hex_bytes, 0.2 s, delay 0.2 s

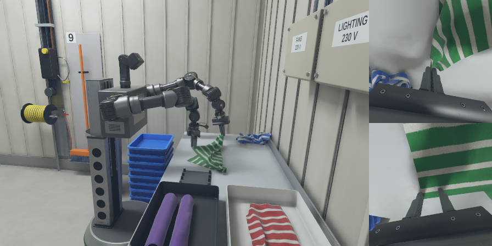R 69 544 1488, 0 100 0, 32 0 -95, 38. L 271 476 1543, 20 98 -3, -90 20 39, 3. Base. Camera 558, 0 25 97, 100 -1 0

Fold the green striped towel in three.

8048038017F8803802B59800800800800800800FFF800800800
